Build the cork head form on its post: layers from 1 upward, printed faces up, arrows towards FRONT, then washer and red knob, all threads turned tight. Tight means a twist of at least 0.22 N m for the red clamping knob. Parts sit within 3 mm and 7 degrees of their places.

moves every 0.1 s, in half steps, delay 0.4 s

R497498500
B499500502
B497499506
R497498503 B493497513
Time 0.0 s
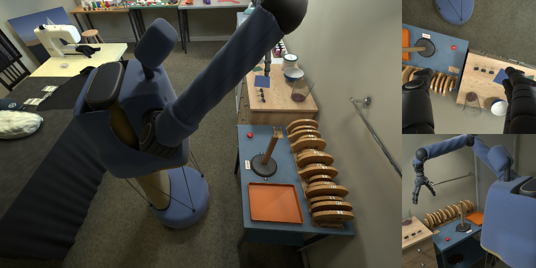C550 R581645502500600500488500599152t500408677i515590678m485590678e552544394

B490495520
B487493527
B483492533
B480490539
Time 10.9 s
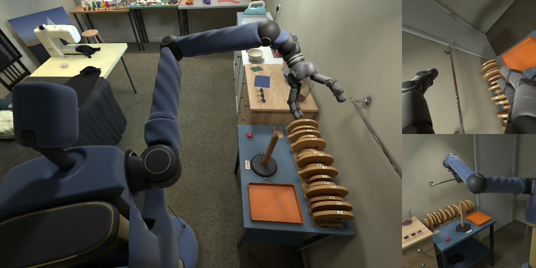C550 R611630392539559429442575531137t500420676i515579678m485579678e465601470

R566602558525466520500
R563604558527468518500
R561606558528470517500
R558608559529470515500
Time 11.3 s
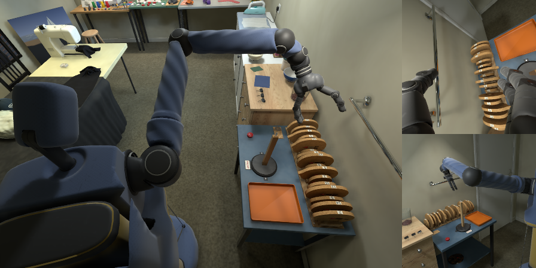C550 R626652404541574447424560525137t500420676i515579678m485579678e478593466

R553606557531470516500
R548600555531472514500
R539586550529476509500
R525562541523482507500
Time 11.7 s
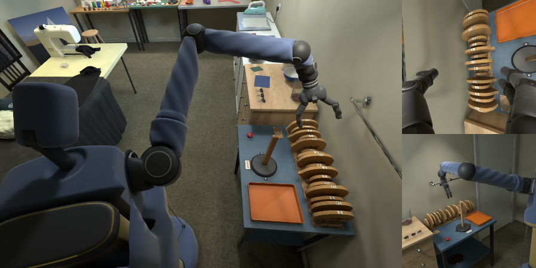C550 R639675417540587470413546518137t500420676i515579678m485579678e495588461

R514538526517488505500
R505514512
hold
hold
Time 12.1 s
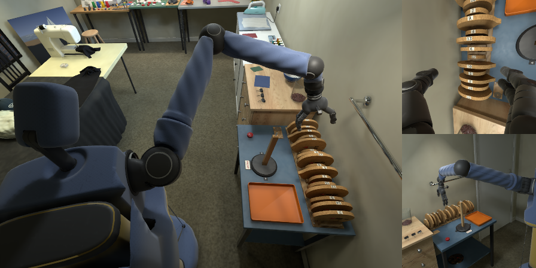C550 R647695428534593492407535510137t500420676i515579678m485579678e512587455

hold
hold
hold
R498494496
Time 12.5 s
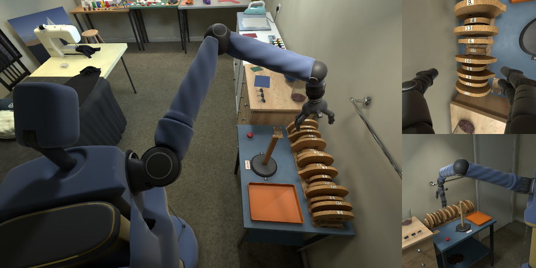C550 R648697430534594496407534510137t500420676i515579678m485579678e514587453

hold
hold
hold
R498520511500498500500
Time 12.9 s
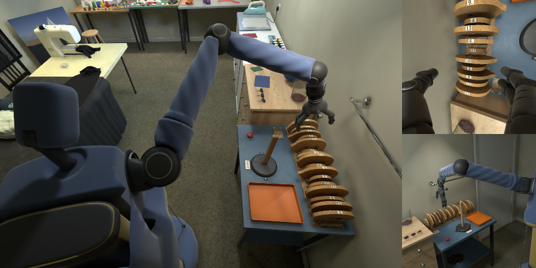C550 R648697430534594496407534510137t500420676i515579678m485579678e514587453

R497546524500496500500
R501570533500496500500
R504580532501496498500
R513586522
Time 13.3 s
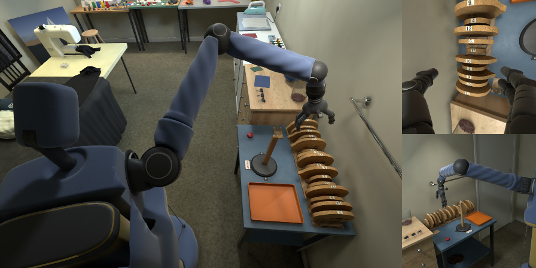C550 R648698431534594497406534509137t500420676i515579678m485579678e514587453

R523588507501498498500
R530592497
R534592495
R532590496
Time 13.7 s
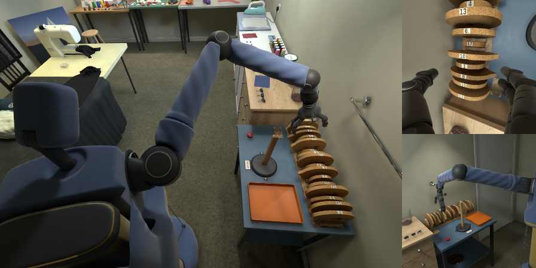C550 R649715437534594497406534507137t500420676i515579678m485579678e517598456

R528580495
R521560494
R514538496
R505518497
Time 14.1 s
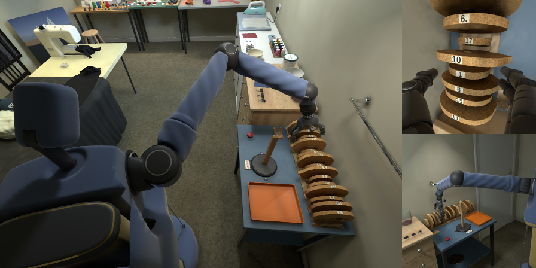C550 R657735437534594497406534506137t500420676i515579678m485579678e527610455

hold
hold
hold
hold
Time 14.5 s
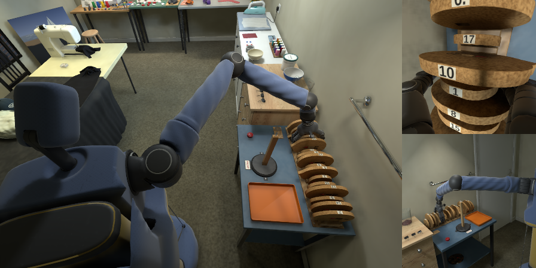C550 R660745437534594498406534506137t500420676i515579678m485579678e531617454

Rt500505500i500496500m500496500
Rt500513500i500488500m500488500
Ri500488500m500488500
Ri500488500m500488500
Rt500497501i500500501m500500501
Rt500504502i500496501m500497501
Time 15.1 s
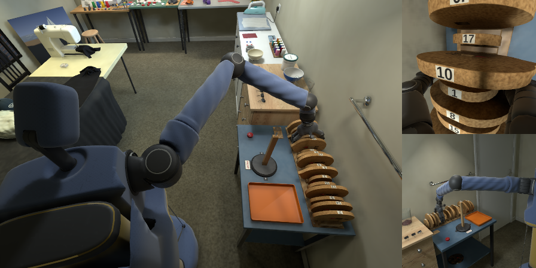C550 R660745437535594498406535506132t500422676i515577678m485577678e532617454

Rt500512503i500493502m500493502
Rt500514502i500491501m500491501
Rt500515501i500488501m500488501
R498496499t500515501
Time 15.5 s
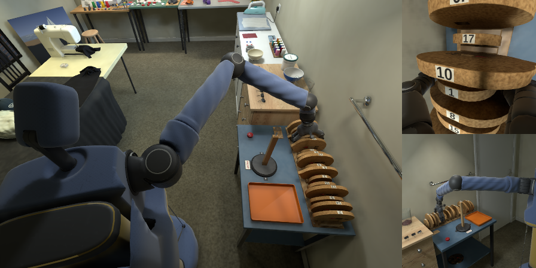C550 R660745437535594498406535506122t500426676i515570678m485571678e532617454

R498492499
R494472498
R486448498i500488501
R470418501
R456394501
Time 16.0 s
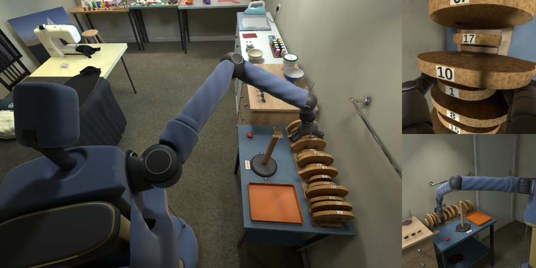C550 R660745437535594498406535506118t500428677i515569679m485569679e531617454

R448378502
R443372501499500502500
R440368498492500501500e434436509
R440368493479500500500e418454518
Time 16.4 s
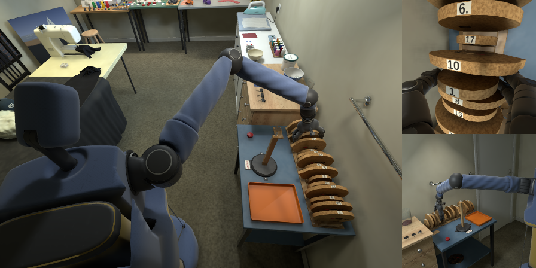C550 R656733437535594498406535506118t500429677i515569679m485569679e524607456

R437374484460500497500
R436382476443498495500
R436390473433498494500
R438396467429498493500
